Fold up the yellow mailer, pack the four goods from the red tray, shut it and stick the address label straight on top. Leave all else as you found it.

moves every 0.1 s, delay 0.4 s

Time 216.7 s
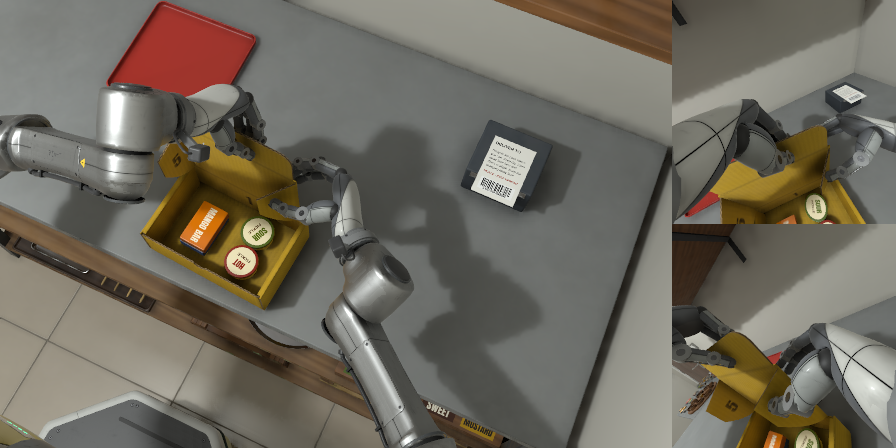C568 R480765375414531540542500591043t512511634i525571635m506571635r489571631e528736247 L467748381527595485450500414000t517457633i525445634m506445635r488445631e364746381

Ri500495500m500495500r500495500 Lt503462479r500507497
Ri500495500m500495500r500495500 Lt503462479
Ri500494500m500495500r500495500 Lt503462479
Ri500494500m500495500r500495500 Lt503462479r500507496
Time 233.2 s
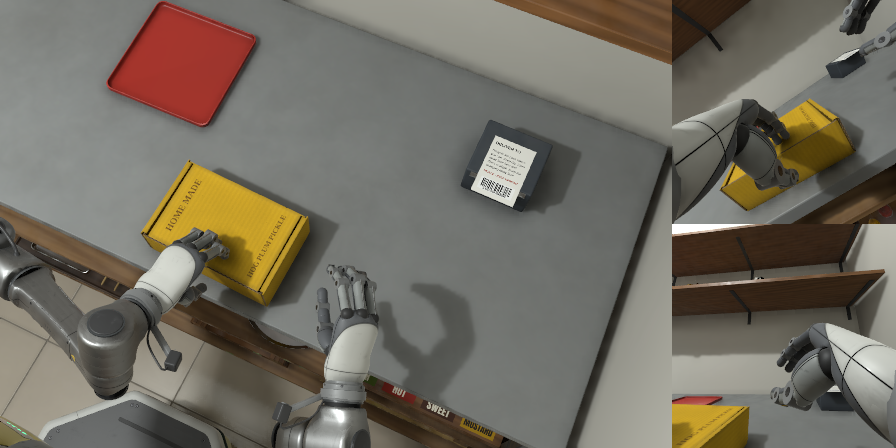C568 R496773335477537590547423544034t514526634i525576636m507576636r488577631e470789199 L446794348525591533457541419049t513482634i525416635m506417635r489415632e352786355

hold
R498500501
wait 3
R509500504498502498500t500501500i500499500m500499500r500498500 L498488499t501496500i500503500m500504500r500504500
R520501509496504495500t500507499i500496499m500497499 L498477499500501500500t501495500i500505500m500505500r500505500
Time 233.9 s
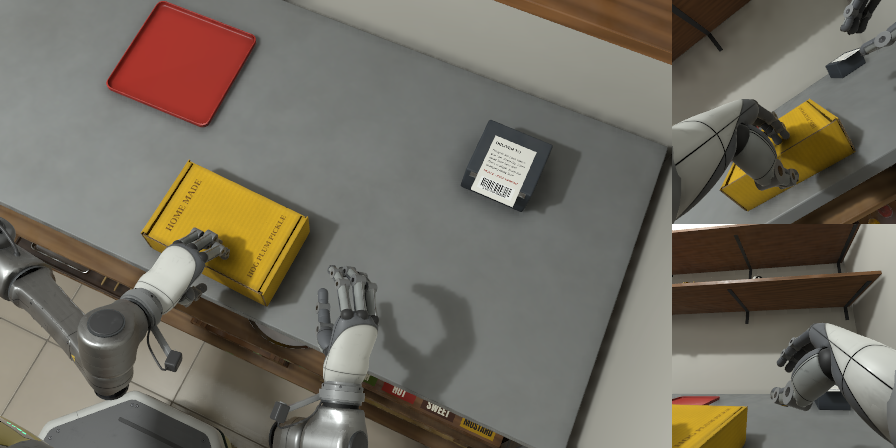C568 R496774335477537590548424543034t514526634i525576636m507576636r488577631e469789199 L446794348525591533457541419050t513482634i525416635m506416636r489415632e352786355

R530503515495506492500t500501500i500498500m500498500 L497473503499505501500t501495500m500506499r500505500e504489512
R538503519493508490500t500504499i500497499m500498499 L495475508499510502500t501495500i500504500m500506500r500506500
R541503521492508489500t500498500i500501500m500501500 L493485512499514503500t501496500i500504500m500505500r500506500
R542503521492509488500 L493494514499516504500t501496500i500504500m500505500r500506500
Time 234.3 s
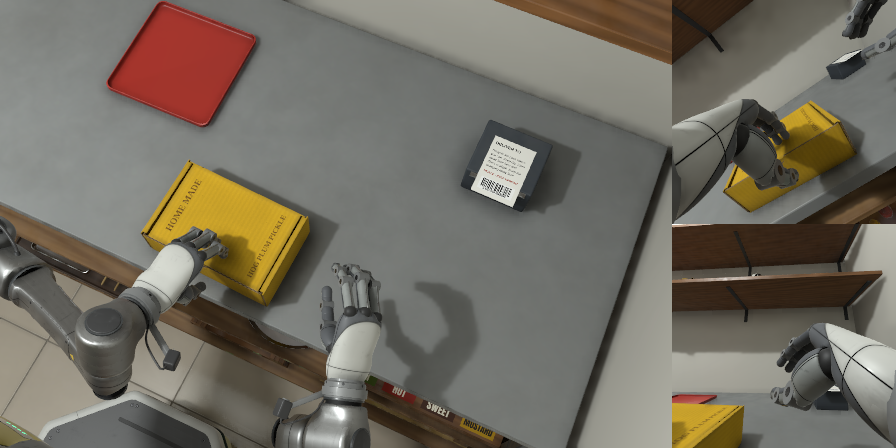C568 R499774337480539590547423544033t515526634i525575636m507575636r488576631e470789200 L446790348525591533457541419046t513480634i525418635m506418636r489417632e352786355

R542504521492509488500m500501501 L493498514499516504500t501496500i500504500m500505500r500506500
R543504521492509489500 L494498514498516504500t501496500i500504500m500505500r500506500
R543504521492509489500 L494499515498517504500t501496500i500504500m500505500r500506500e472479525
R542504521492509488500 L494499515498517504500t501496500i500504500m500505500r500506500e471476525
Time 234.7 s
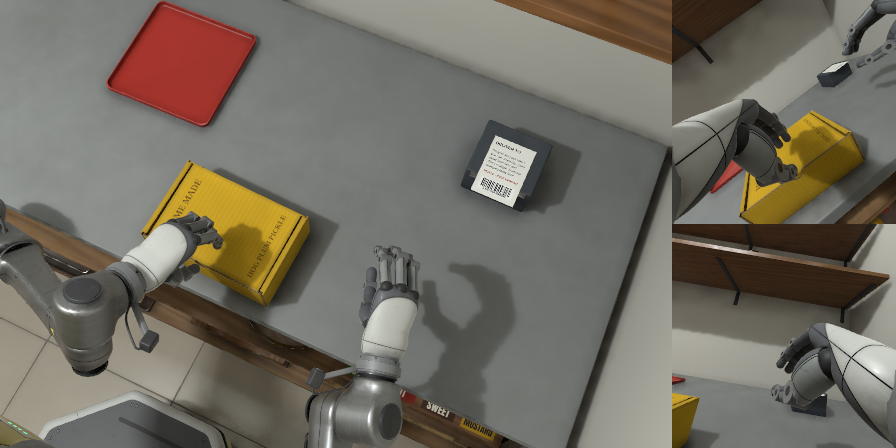C568 R516777345496550587540422547028t515529634i525573635m507574635r488575631e479789209 L444783351526593527443537427034t514475634i525423635m506425636r489425632e350781362

R542505521492509488500 L494498515498517504500t501496500i500504500m500505500r500506500e472475523
R541506522492509489500 L494498515498517504500t501496500i500504500m500505500r500506500
R535513525494507492500 L494499515498517504500t501495500i500504500m500505500
R529519528496505494500 L494499515498517504500t501495500i500504500m500504500
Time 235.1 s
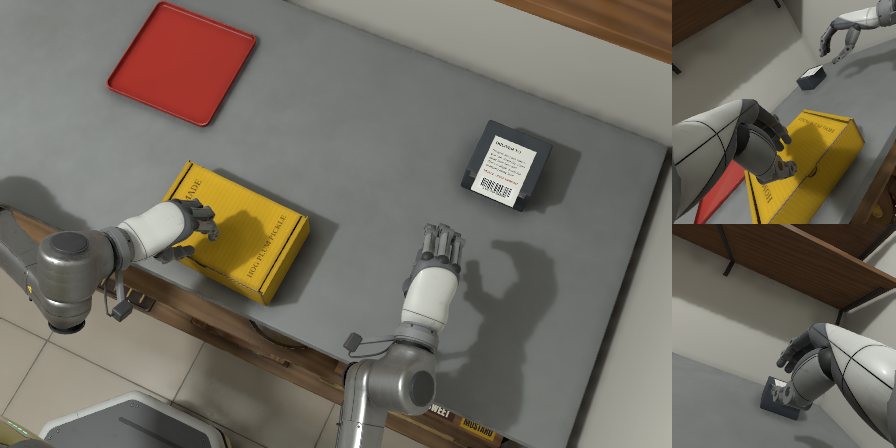C568 R536779355515559580533421552030t515528634i525574635m507574636r488575631e489788221 L442783358525595518424531443024t515470634i525428635m506431635r489432632e338774372

R519520525 L494499515498516504500t501495500i500504500
R509516519 L494499515498516504500t501496500i500505500
R503509510 L494498514498517504500t500499500i500503500
L494498514498517504500t501493498i499504499m500503499e489463515
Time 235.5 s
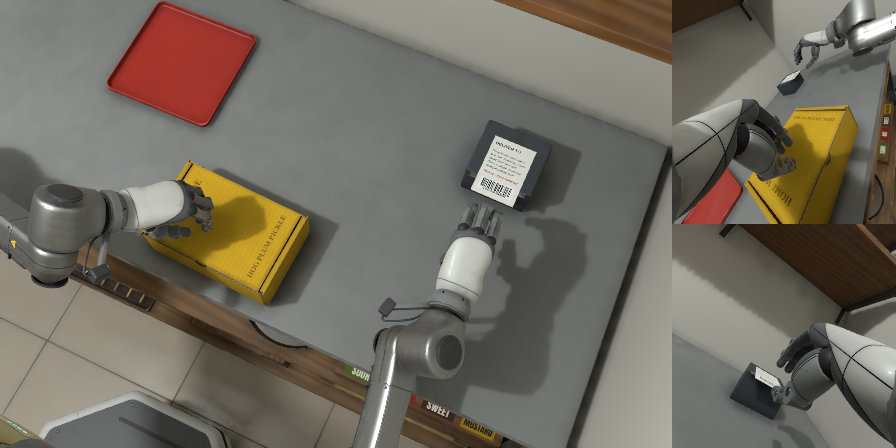C568 R554784365532563571528422556030t515528634i525574635m507574636r488575631e494787236 L440782364522597510410524464013t516465634i525433635m506437636r489438632e327763381

L494499515498517504500t500499500i500501500m500501500e491459515
L494499515498517504500t500496499i500502499m500501499
L495499516498516504500t501490497i499506498m500502499
L495499516498516504500t500502500i500500501m500499500
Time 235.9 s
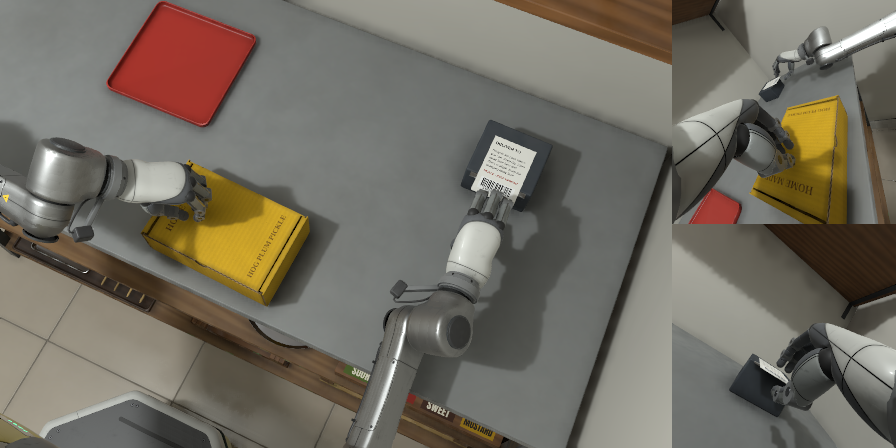C568 R558791372534563570528422556030t515528634i525574635m507574636r488575631e493789248 L438782370517598502402517487006t517461634i525438635m506439635r489439632e320749388

L495499515499517504500t499504501
L495498514499517504500i501498501
L495499514498516505500
L495498513498516505500
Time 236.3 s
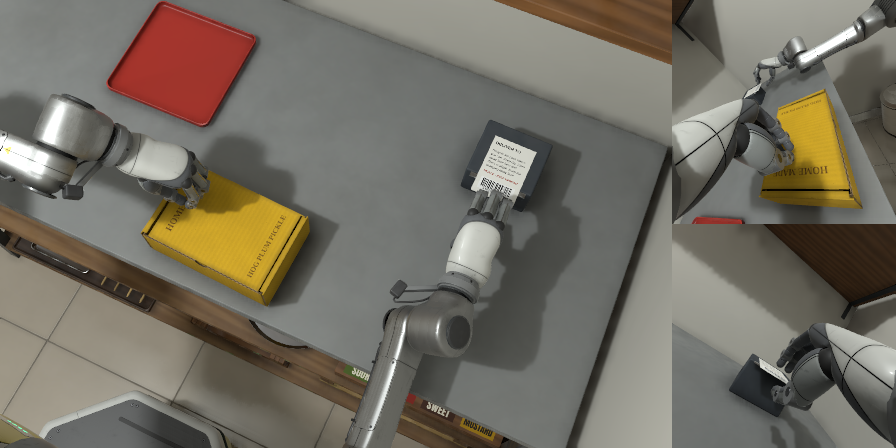C568 R558791372534563570528422556030t515528634i525574635m507574636r488575631e493789248 L436782376511599496401511511000t518454633i524442634m506441634r489439632e318732393

L495498510499513504500
L496499507499510503500
Le507500500
L498499500500502500500
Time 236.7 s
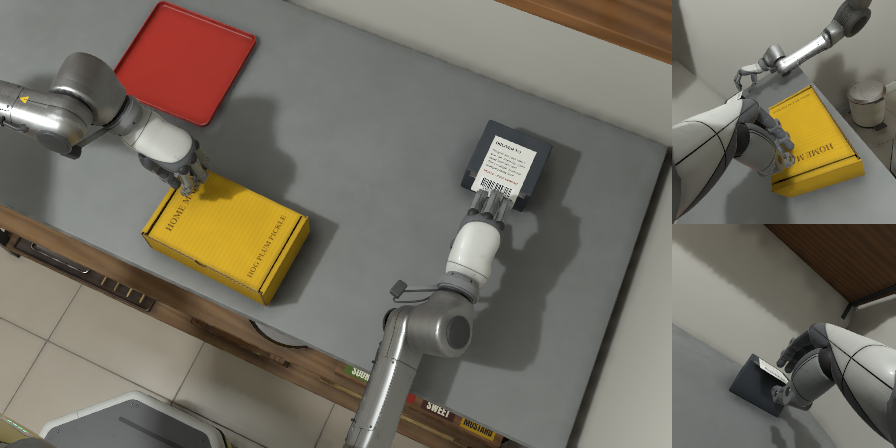C568 R558791372534563570528422556030t515528634i525574635m507574636r488575631e493789248 L433782383503600492406506535003t517459634i525439635m506440635r489439632e322720396

hold
hold
hold
hold
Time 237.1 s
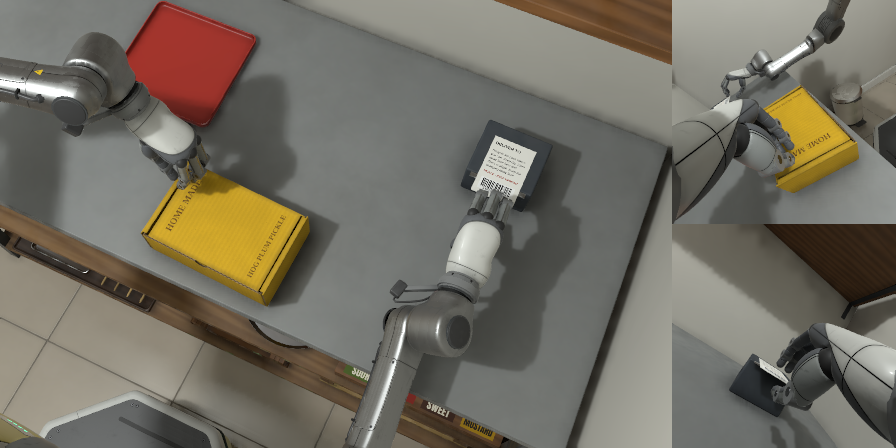C568 R558791372534563570528422556030t515528634i525574635m507574636r488575631e493789248 L432782385499600490411504546003t517459634i525439635m506440635r489439632e326718396

R499498499
R500498499 L499499499
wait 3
R502500506
R506500512
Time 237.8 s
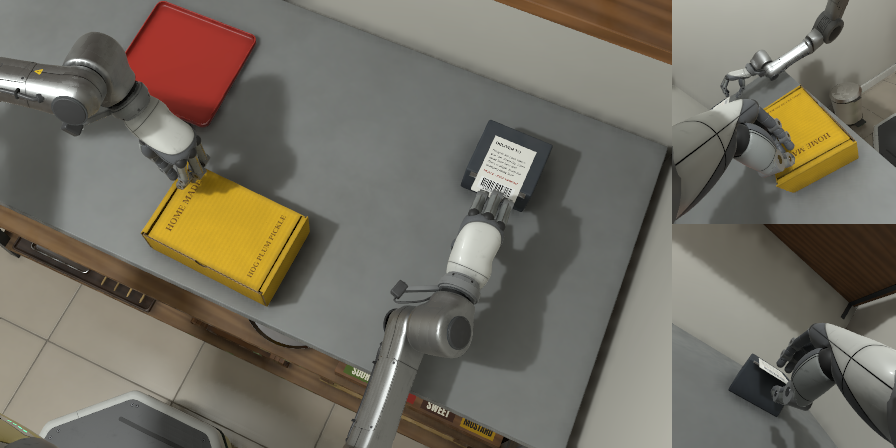C568 R559790372534563570528422556030t515528634i525574635m507574636r488575631e493789248 L432782385499600491412504546003t517459634i525439635m506440635r489439632e326718396

R507500515
R507499516
R506498515
R505498513
R502498507
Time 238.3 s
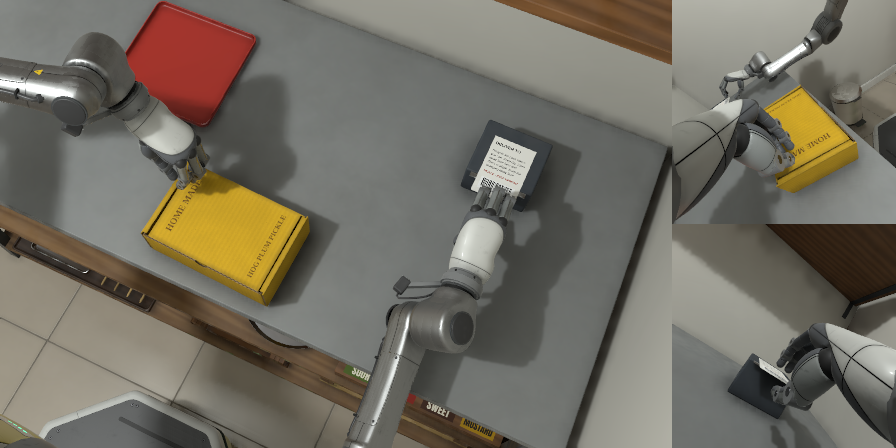C568 R560791375534563570528422556030t515528634i525574635m507574636r488575631e493788251 L432782385499600491412504546003t517459634i525439635m506440635r489439632e326718396

R500498502
hold
hold
Rt500501500m500497499r500498500
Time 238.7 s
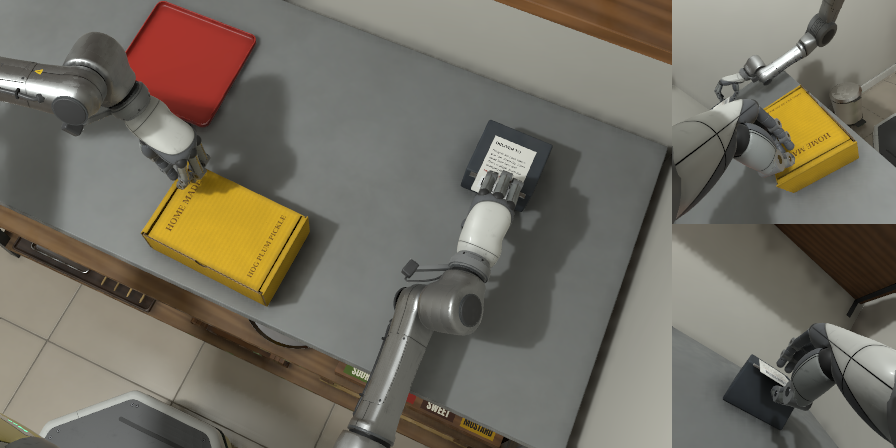C568 R564791382534563570528422556030t515528634i525574635m507574636r488575631e495787258 L432782385499600491412504546003t517459634i525439635m506440635r489439632e326718396

R499498500t501504500i500497500m500494499r500495500
R499497501r500495500
Ri500496500m500495500r500495500
R499497500t500503500i500496500m500496500r500495500
R499497500m500496500r500495500
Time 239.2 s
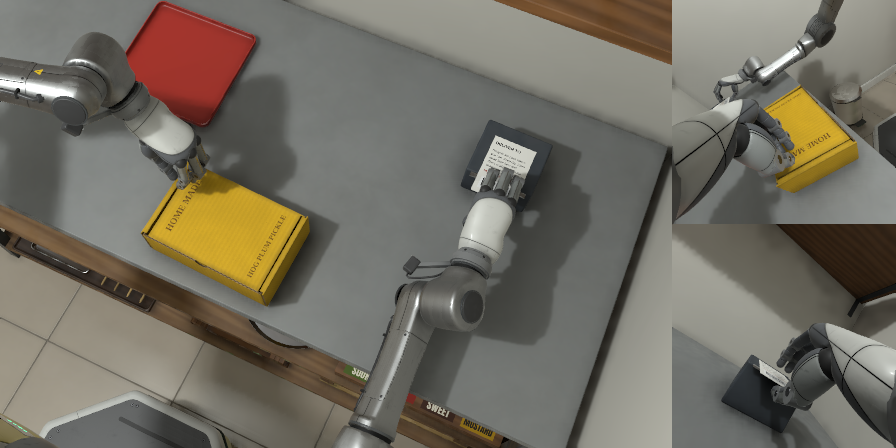C568 R564791382534563570528422556030t515528634i525574635m507574636r488574631e495786259 L432782385499600491412504546003t517459634i525439635m506440635r489439632e326718396

R499497501t500503500i500496500m500495500r500495500
Rt500503500i500496500m500496500r500495500
R499497500i500496500m500496500r500495500
R500497500t500503500i500496500m500495500r500494500
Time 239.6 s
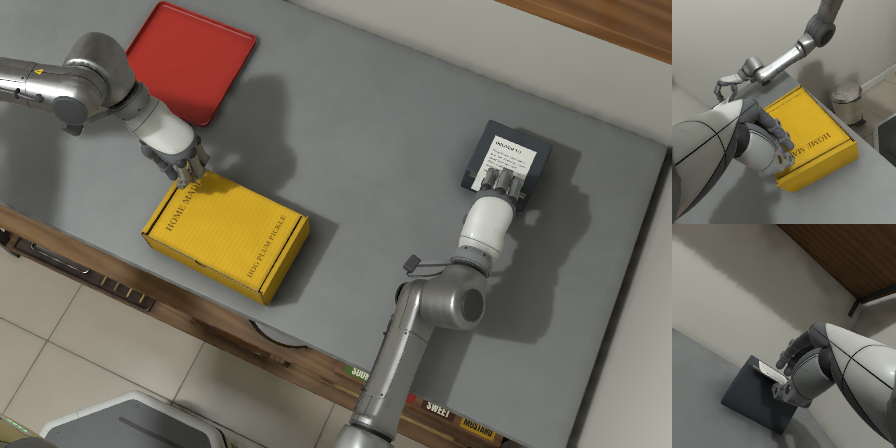C568 R564790383534563570528422556020t516532634i525570635m507567635r488568631e495786259 L432782385499600491412504546003t517459634i525439635m506440635r489439632e326718396

Rt500503500i500496500r500494500
Rt500503500i500496500m500495500
Rt500503500i500496500m500496500
Rt501503500i500496500
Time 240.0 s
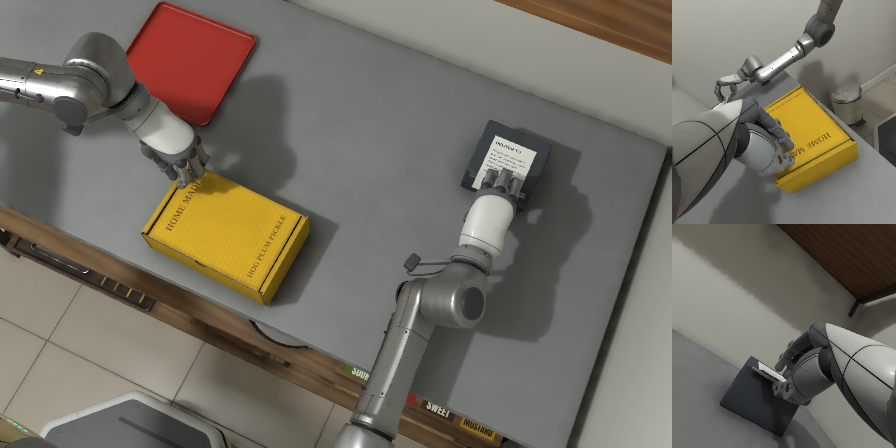C568 R564790383534563570528422556012t516535634i525565635m507562635r488562632e496786260 L432782385499600491412504546003t517459634i525439635m506440635r489439632e326718396

Rt501504500i500496500
Rt500499500i500498500r500499500
Rt500504499i499499499m500498499r500496500
Rt501509497i499497498m500496498
